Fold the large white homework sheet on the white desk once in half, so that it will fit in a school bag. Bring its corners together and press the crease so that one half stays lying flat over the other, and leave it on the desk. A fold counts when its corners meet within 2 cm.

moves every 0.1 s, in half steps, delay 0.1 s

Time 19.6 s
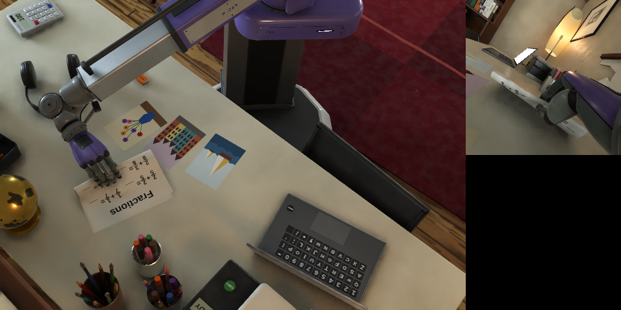C559 R436807418544579458546440435000t516540621i522553621m504555622r487551620l472553607e419776466

R498498504515504510500t499465502i499535502m500532500r499534500l500531498
R499496506514506512500r501522498
R499496506516506513500t500488499i499512499r502508497l502509497
R499496506518506514500r502505498l501507498
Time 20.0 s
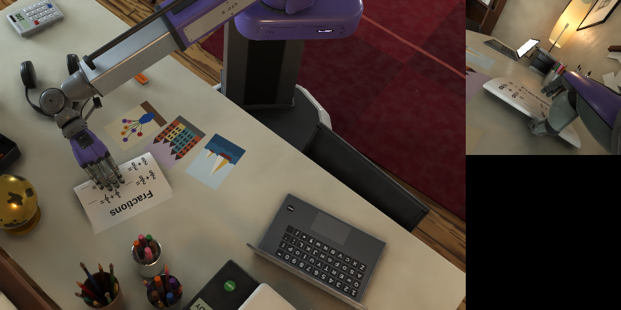C559 R436807419537587466548451427066t515507623i521588623m504588623r486586621l471585606e421771466

R497492505517504515500t500499499l501505498
R499490506519504516500
R499488506519504515500
R499486506519506516500
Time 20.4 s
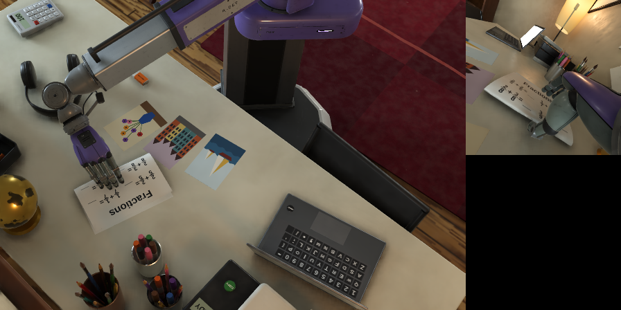C559 R435806421526594478550467420070t515505622i521590623m504590623r488590619l472591604e425763465

R499484506520506517500
R498480504522504518500l500499500
R498478504522504518500
R499476506522504518500l500500501
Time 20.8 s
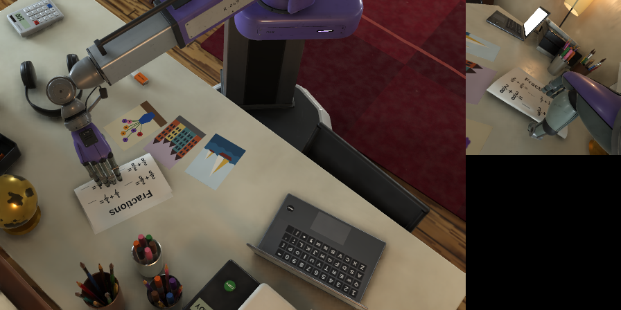C559 R434803422514599492550486414070t515505622i521590623m504590623r488590619l472590603e430754462

R498476508521504520500l500501500
R495478509519504519500
R494482511517502515500
R496488507511500510500
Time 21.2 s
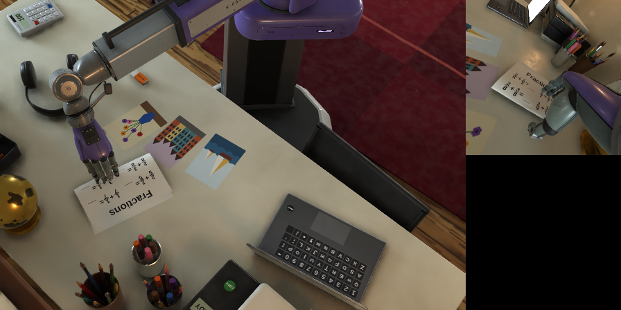C559 R432798425500600507548506412070t515505622i521590623m504590623r488590619l472591604e435744458

hold
hold
R499516529506498497500
R496534552511496492500
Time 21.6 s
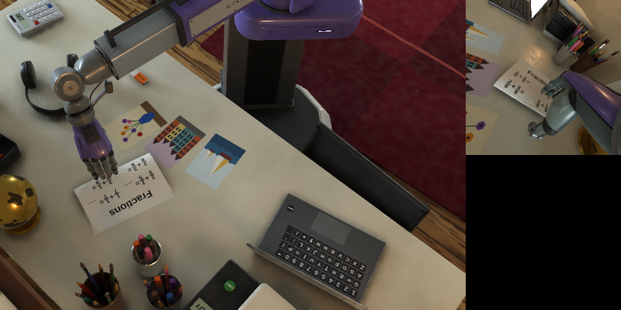C559 R432798426498599511548511413070t515505622i521590623m504590623r488590619l472591604e437742457

R495536545508496493500
R493530526
R498524508
R502520496
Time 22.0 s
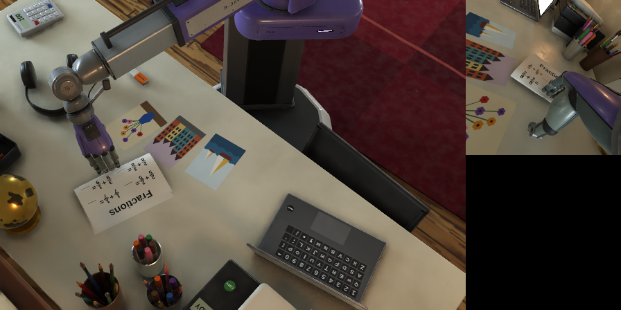C559 R431805434501599516550513414070t515505622i521590623m504590623r488590619l472591604e434747462

R504516493
R505514494
R506512492
R506512492
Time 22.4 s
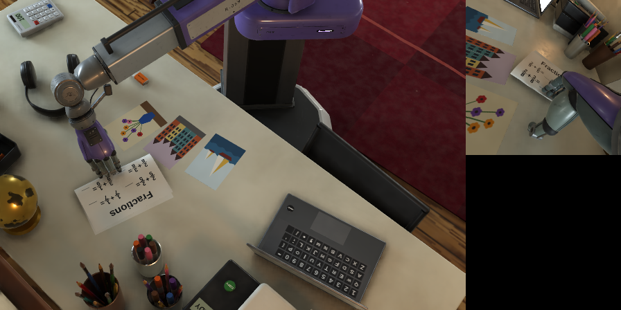C559 R431809433501599516550513414070t515505622i521590623m504590623r488590619l472591604e434751461

R505510494
R505510496m500501500
R503510495
R501510498
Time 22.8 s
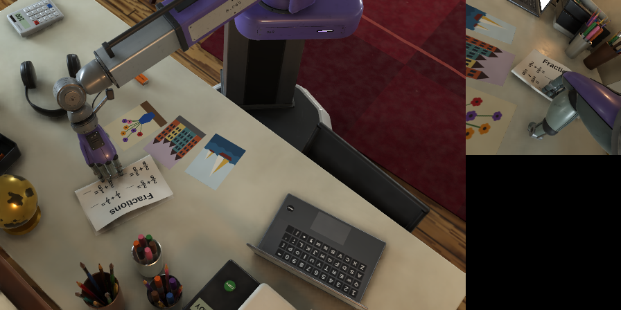C559 R432811431501599516550513414069t515505622i521590623m504588623r488590619l472591604e435753459

R500510500502500501500
Rm499504501
Rm499505501
hold
R500506500m499506501
R501488498
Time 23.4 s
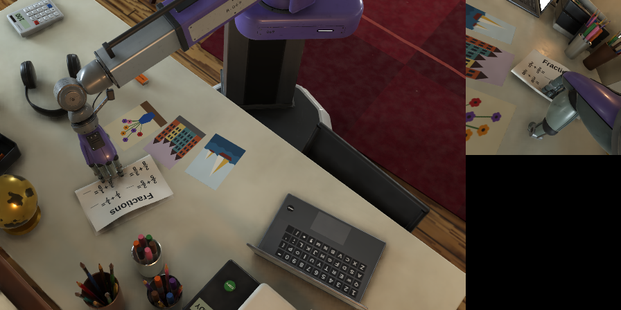C559 R432811431501599515550512414069t515505622i521590623m504587622r488590619l472591604e435753459

R508468502m499507502
R534458526502502501500m500503501
R560464554m501498500
R574486565
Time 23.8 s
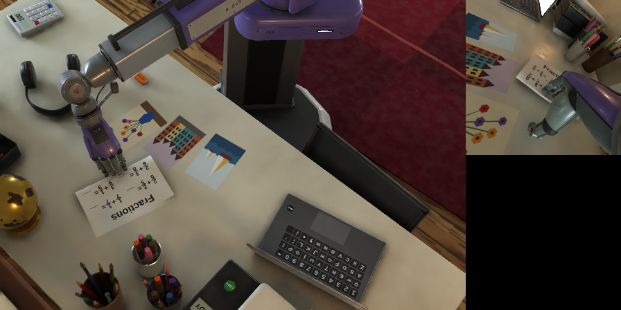C559 R437805435501599516549513414072t515505622i521590623m503594624r488590619l472591604e438749461

R570510561
R543520538
R517522511m500499500
R504518497
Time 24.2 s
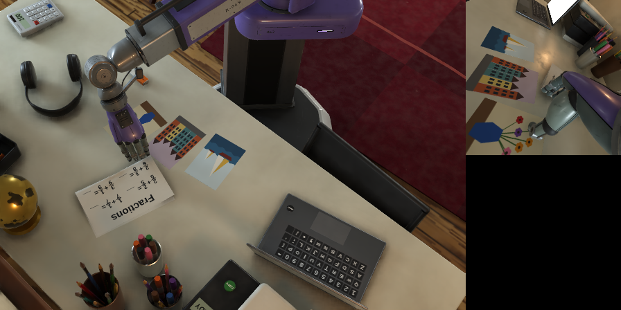C559 R449807445501599516549513414071t515505622i521590623m504591623r488590619l472591604e452748473

R503514495
R504514493
R505514491
R504512493
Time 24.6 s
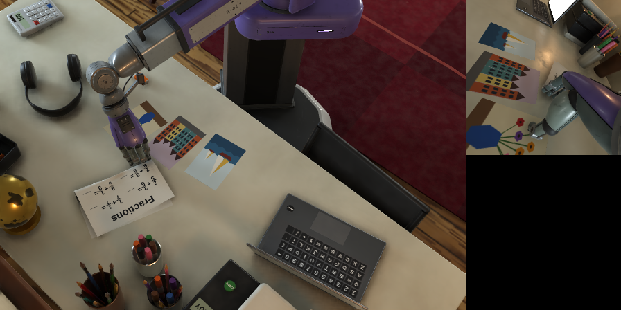C559 R450811443501599516549513414070t515505622i521590623m504590623r488590619l472591604e452752472

R504510497
R500490500
R494468499m500504501
R464458483m500502500
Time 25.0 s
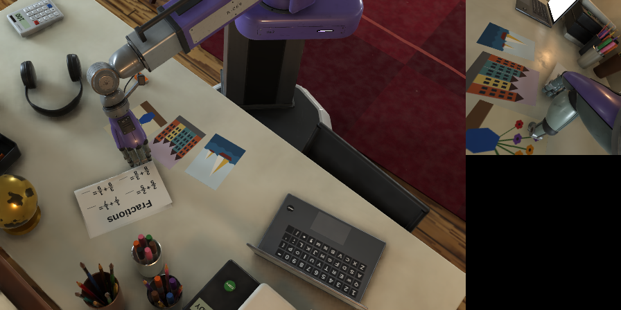C559 R450809443501599515549513414070t515505622i521590623m504589623r488590619l472591604e453752471

R432464467
R412478457
R411490454m500499500
R416498454
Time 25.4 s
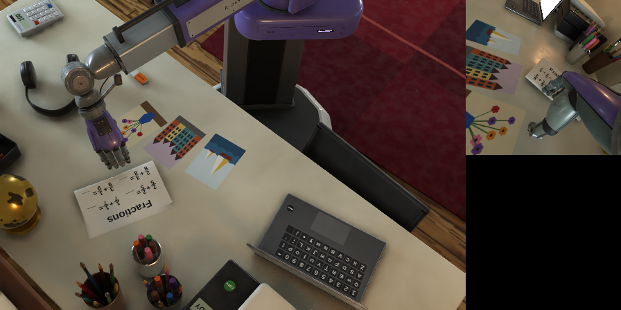C559 R435803436501599516549513414070t515505622i521590623m504591623r488590619l472591604e440746465

R417504455
R416510454
R421516457
R453520473
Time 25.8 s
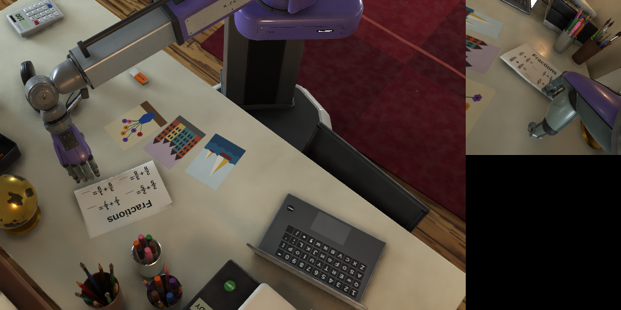C559 R416805426502599516549513414070t515505622i521590623m504590623r488590619l472591604e422748455

R488520489
R504518497
R506514497
R505512494
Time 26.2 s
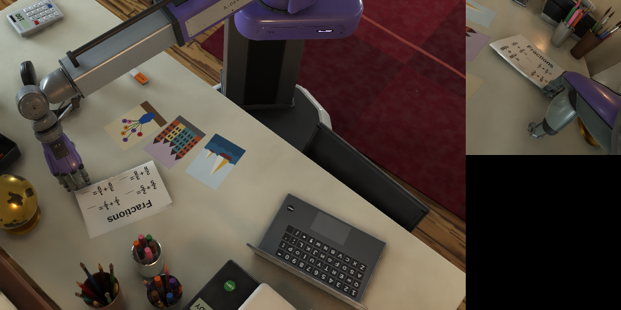C559 R413809423501599516549513414070t515505622i521590623m504590623r488590619l472591604e416752451

R506512492
R505512494
R504508497m500501500
R502490501m500503500
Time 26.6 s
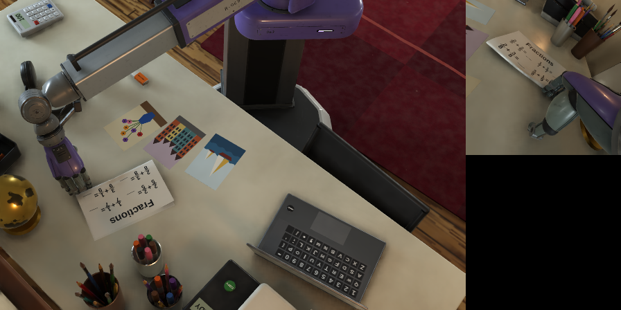C559 R413811422501599515549513414069t515505622i521590623m504587622r488590619l472591604e416754450

R501470503m500504501
R497460505
R495466509
R496482507m500499500
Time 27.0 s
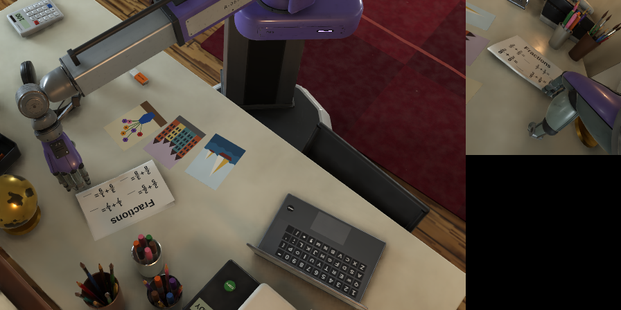C559 R413805423501599516549513414071t515505622i521590623m504591623r488590619l472591604e417749450

R499492502
hold
R502498501
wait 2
R506502480
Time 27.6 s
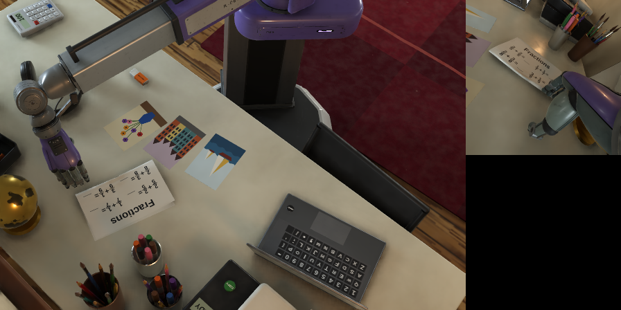C559 R413804423501599516549513414070t515505622i521590623m504590623r488590619l472591604e416747451

R509506464500502500500
R508518472
R505528491500502500500
R502532501
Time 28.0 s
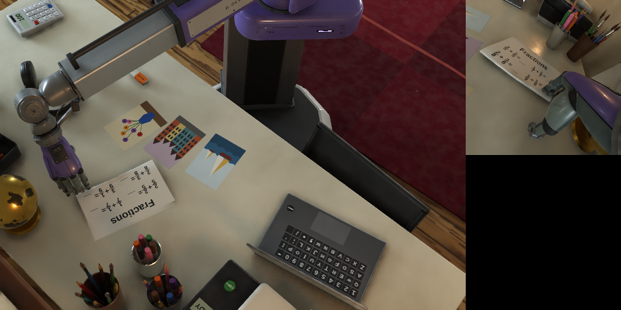C559 R414806418501599516548514414070t515505622i521590623m504590623r488590619l472591604e417749446

R502532501
R500522500
R501512503
R501486503m499502501
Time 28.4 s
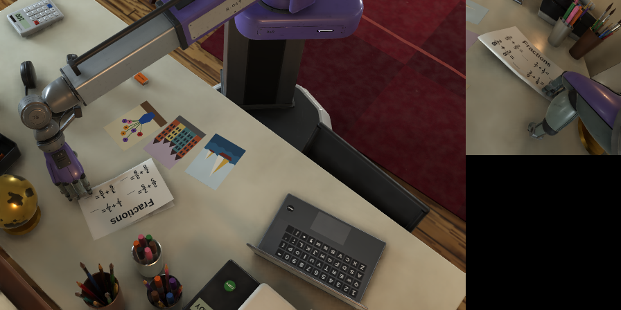C559 R414811418502599515548512413069t515505622i521590623m505589622r488590619l472591604e417754446

R504460505
R524454515
R547470527
R559490533
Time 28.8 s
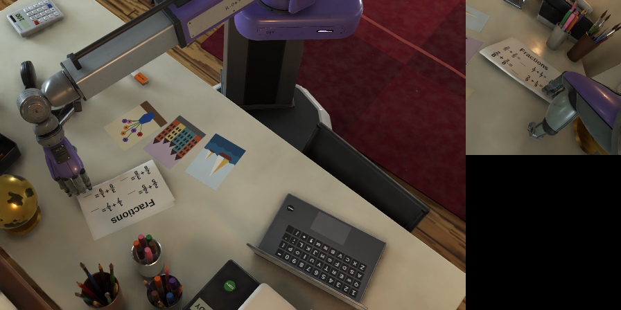C559 R416805419501599516548513413070t515505622i521590623m504591623r488590619l472591604e419748448

R558504532
R535520520m500499500
R512530508
R502534501
